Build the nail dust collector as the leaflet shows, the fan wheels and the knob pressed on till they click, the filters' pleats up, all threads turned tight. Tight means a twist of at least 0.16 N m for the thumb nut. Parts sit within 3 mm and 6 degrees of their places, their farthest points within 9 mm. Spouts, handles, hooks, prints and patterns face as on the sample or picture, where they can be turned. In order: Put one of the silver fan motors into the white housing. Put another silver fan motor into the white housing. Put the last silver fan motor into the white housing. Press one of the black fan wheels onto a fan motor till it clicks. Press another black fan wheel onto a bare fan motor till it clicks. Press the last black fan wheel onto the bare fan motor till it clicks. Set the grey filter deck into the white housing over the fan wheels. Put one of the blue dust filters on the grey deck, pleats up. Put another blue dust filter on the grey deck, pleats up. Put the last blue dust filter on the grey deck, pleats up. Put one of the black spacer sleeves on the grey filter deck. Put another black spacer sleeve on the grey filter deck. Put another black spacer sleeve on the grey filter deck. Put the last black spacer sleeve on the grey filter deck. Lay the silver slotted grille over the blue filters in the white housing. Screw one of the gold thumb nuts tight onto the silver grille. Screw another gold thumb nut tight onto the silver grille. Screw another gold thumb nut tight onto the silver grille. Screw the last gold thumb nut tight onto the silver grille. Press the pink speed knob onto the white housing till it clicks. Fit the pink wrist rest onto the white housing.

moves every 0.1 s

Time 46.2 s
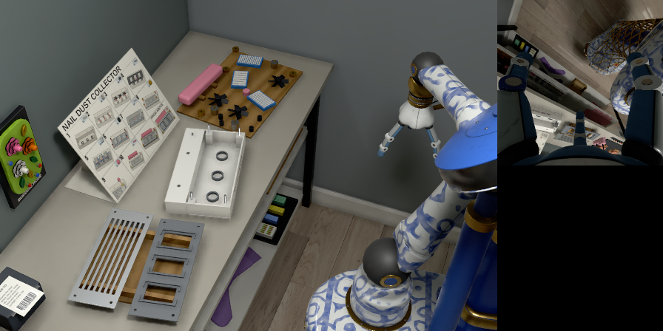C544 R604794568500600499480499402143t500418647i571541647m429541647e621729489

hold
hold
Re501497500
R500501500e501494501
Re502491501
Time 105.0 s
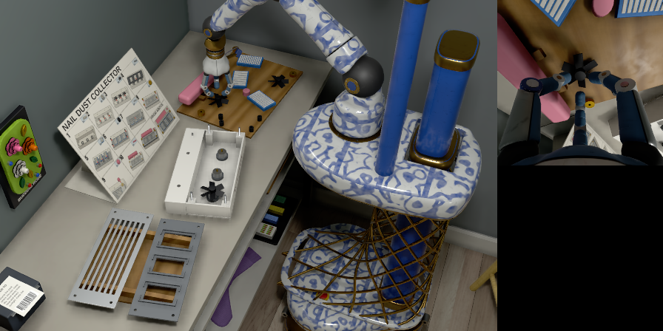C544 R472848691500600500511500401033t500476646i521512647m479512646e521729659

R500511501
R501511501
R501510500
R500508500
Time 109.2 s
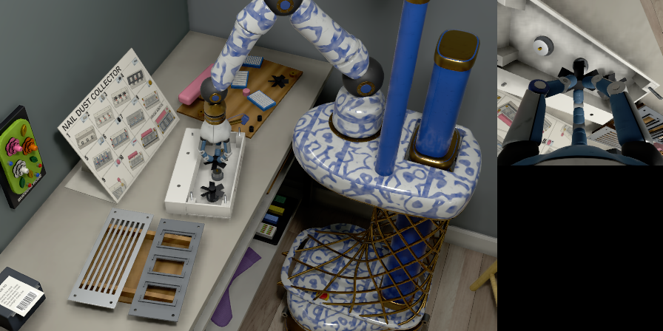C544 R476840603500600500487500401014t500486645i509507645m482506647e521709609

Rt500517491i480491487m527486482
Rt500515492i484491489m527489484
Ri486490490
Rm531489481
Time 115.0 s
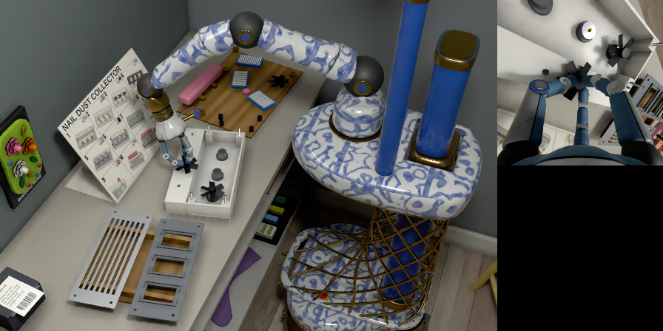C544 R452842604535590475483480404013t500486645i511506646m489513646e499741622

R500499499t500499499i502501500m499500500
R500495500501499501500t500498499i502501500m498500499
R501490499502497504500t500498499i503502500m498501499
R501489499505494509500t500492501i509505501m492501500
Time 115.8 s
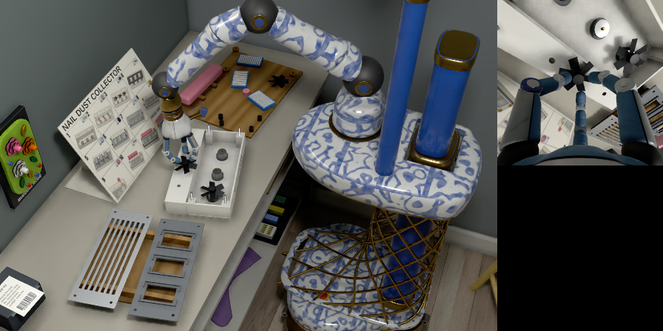C544 R453838603512599494503494400032t500476646i521512647m480513646e507725615

R502494498507491516500i501501500
R502495498504494510500
hold
R499500500
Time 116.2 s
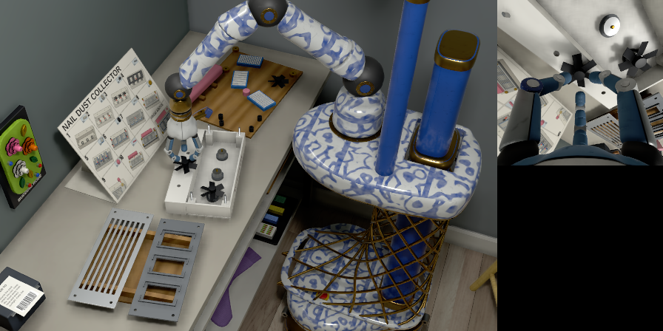C544 R453837603500600499510499401033t500476646i521512647m479512647e512718612

hold
hold
R500505500501500500500t500499500
R500510501
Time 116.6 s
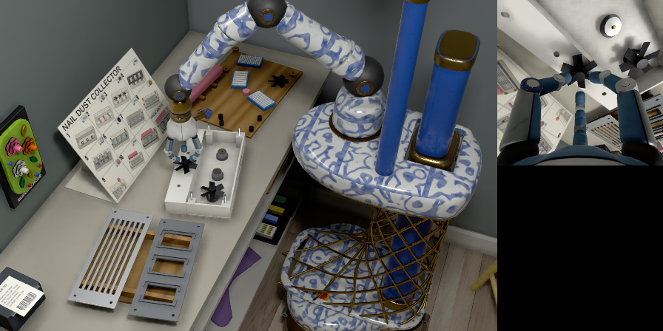C544 R453838603500600500510500401033t500476646i521512647m479512647e512718611

R500512501
R500511501
R500510501
R499508500
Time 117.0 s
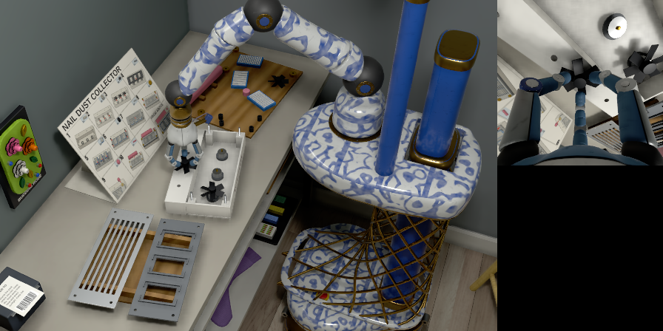C544 R453843603500600500510500401034t500475646i521512647m479512647e509721611

R500505500
R500503500
R500502500
hold
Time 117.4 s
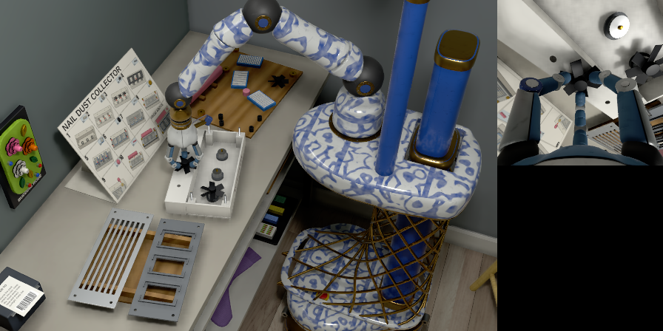C544 R452844603500600500510500401033t500475646i521512647m479512647e509722611

hold
hold
hold
Rt500502500i498499500m502498500
Rt500508500i493496500m507496500
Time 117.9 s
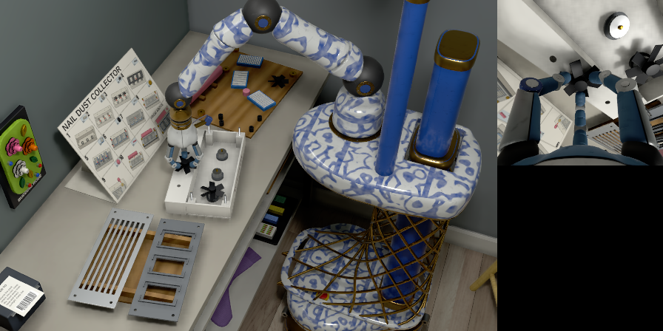C544 R452844603500600500510500401033t500475646i521512647m479512647e509722611

Rt500511500i490494500m510494500
Rt500511500i490494500m509495500
Rt500509496i487493494m513493494
Rt500517490i477487484m523486484
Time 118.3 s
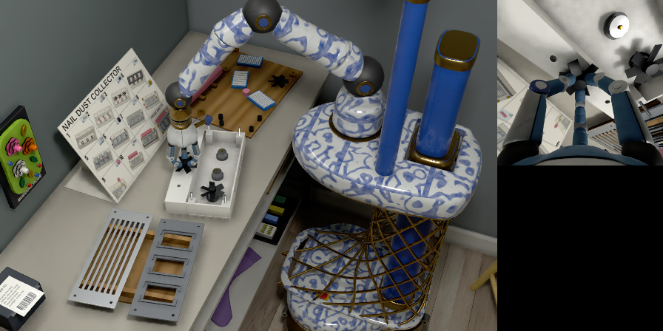C544 R452844603500600500510500401019t500483648i515509648m485509648e509722611

R500500500t500523484i471483475m531482474
R501493501i472484477m530483476
R503486501500501500500t500517490i478488484m524487483
R513483500500504500500t500515492i480489486m521489486
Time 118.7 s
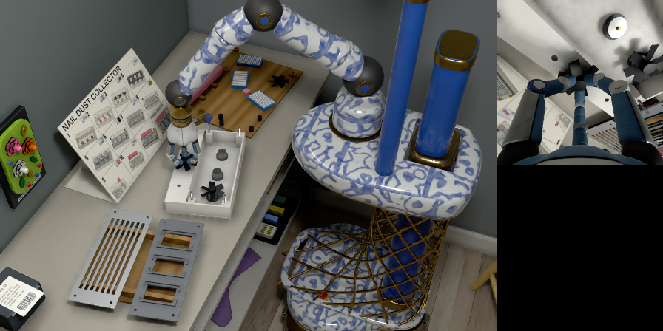C544 R453841603500600500510500400015t500484645i513507646m486507646e510720611

R525485499500507500500
R536491499500510500500
R541498499499511500500t500517491i479487485m523488485
R537504499499510500500
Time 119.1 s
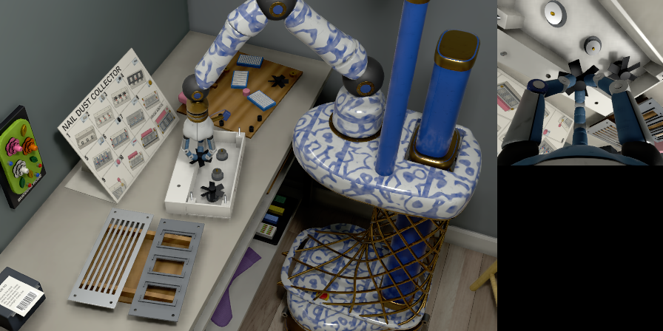C544 R466837603499600500497500400016t500484645i513508646m486507646e518711610

R530507499500508499500t500515492i480488487m521488486
R521510499500506499500
R512510500
R506506500500501499500
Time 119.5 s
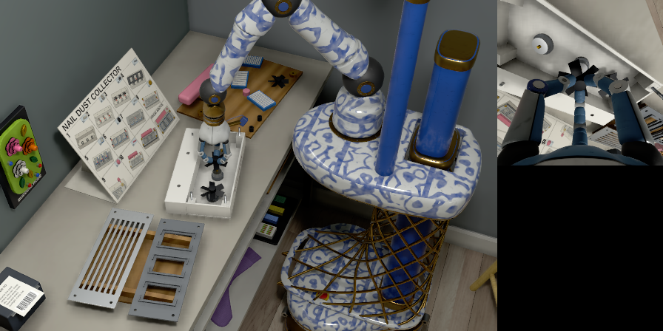C544 R476841603500600500488500401016t500484645i513508646m486507646e520709609

R502502500i481488487m521489486
hold
hold
hold
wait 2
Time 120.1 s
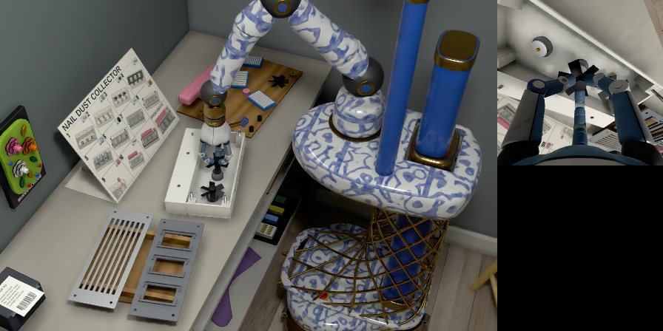C544 R476842603501600500487500401016t500484645i513507646m486507646e520710609

R500507499
R499513498
R499513498
R500509499500501501500
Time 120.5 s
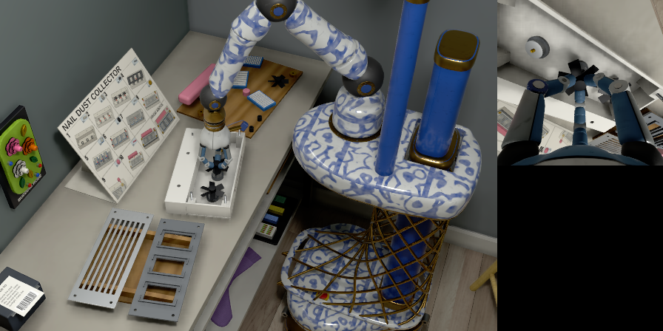C544 R476846602501600500488500401016t500484645i513507646m486507646e517712609

R501506500
R500505500
R500504501
R500504500
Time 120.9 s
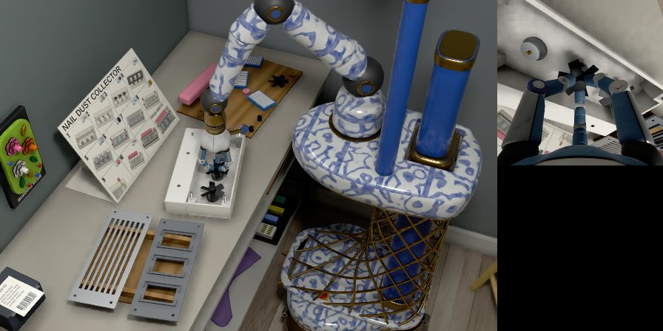C544 R476848603500600500487500401016t500484645i513507646m486507646e516714608

R500505500
R500505500
hold
Rt500517491i479487485m522488485
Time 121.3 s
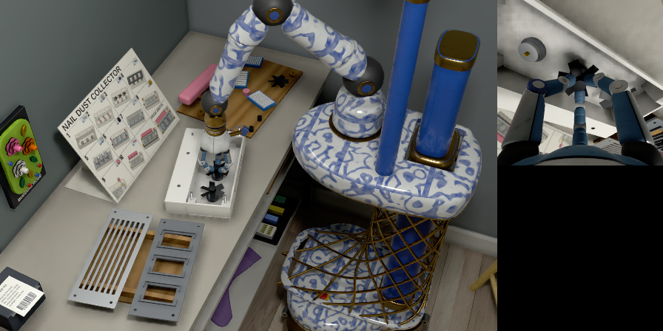C544 R476849602500600500487500401016t500484645i513507646m486507646e515714608

Rt500519490i477485483m525486483
Rt500522488i474484480m528485480
R500502500t500523487i473483479m529484479
R500505500
R500508500
R500511500
R501513500i472485479m529484478
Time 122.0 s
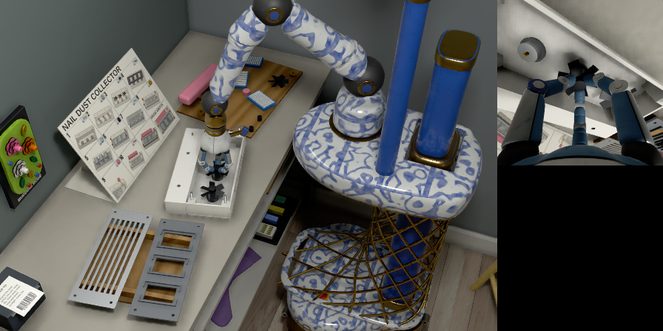C544 R476850603499600500487500401015t500484645i513507645m486507646e514715608

R501514500
R500516500
R500516500
hold
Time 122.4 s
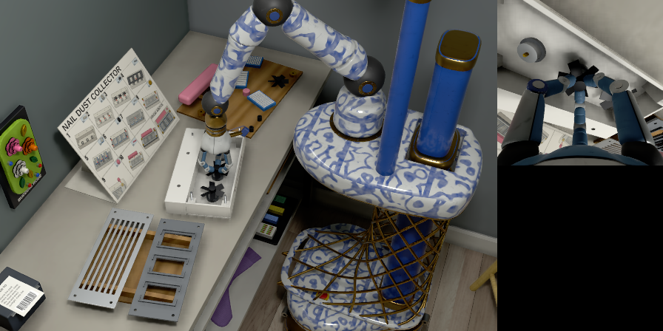C544 R476850603499600500487500401015t500484645i513507645m486507645e514715608

R500513500
R500511500
R500508500
R500505500
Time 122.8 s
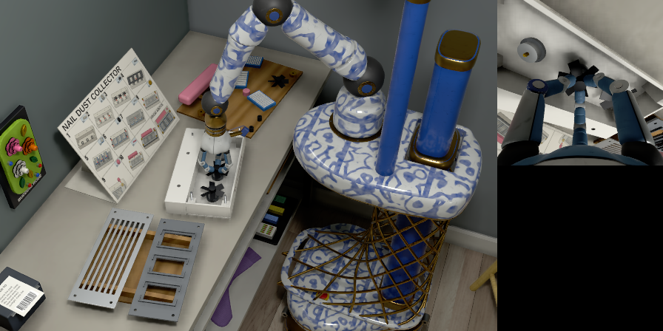C544 R476850603499600500487500401015t500484645i513507645m486507645e515715608

hold
hold
R500504500t500517491i478488486m523487485
Rt500506497i492496496m508495496e498502495
R500503500t500499500i501500500m499500500
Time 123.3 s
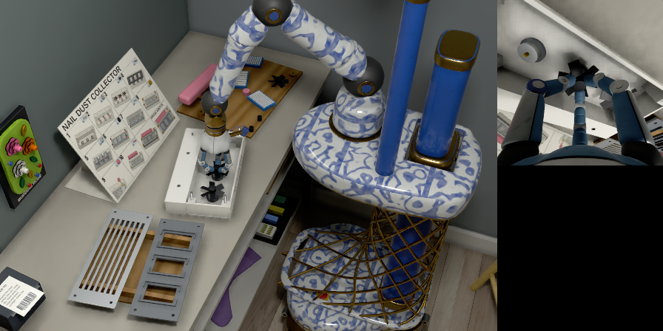C544 R476850603500600500487500401016t500483645i513507645m486507645e515715608

Rt500499500i501501500m499501500
R500502500t500499500i502501500m499501500
R500501500t500498500i502501500m498502500
Rt500496500i504502501m497503501
R501499500t500496500m497503501
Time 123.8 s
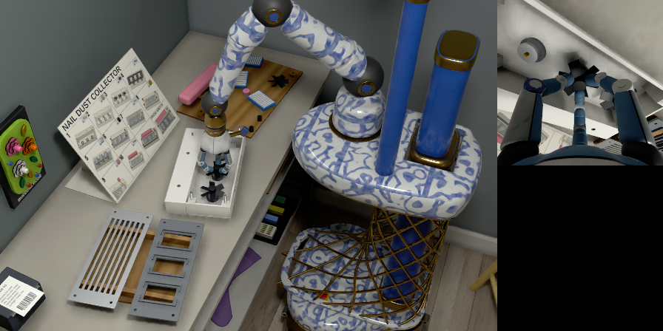C544 R476850603500600500487500401022t500480645i515509645m483509645e515715607

R501491500i504502501m497503501
R500482500t500499500
R502470505500501500500i502502500m498501500
R505462512500503500500t500499501i502502501
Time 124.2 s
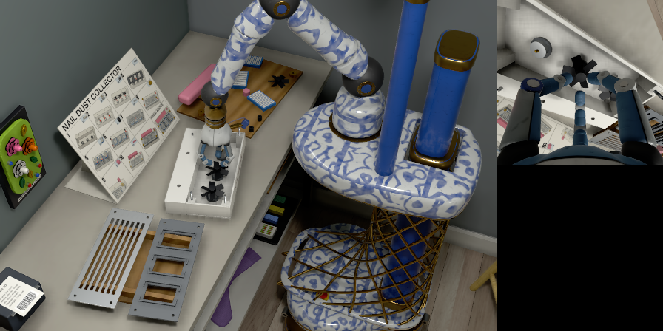C544 R477840604499600500486500401029t500478645i519511646m481511646e519710608

R512463527500505500500
R519471542500506499500t500498501m499501501
R522485552500507499500
R523497555500507499500i501500500
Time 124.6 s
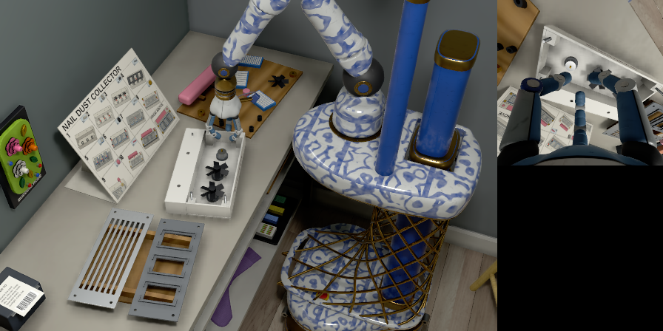C544 R483830619500600500478500403032t500476646i520512646m479512647e531701617

R524504556500507500500
R525507556500508500500
R525508556501508499500
R524509555501508499500e503504524
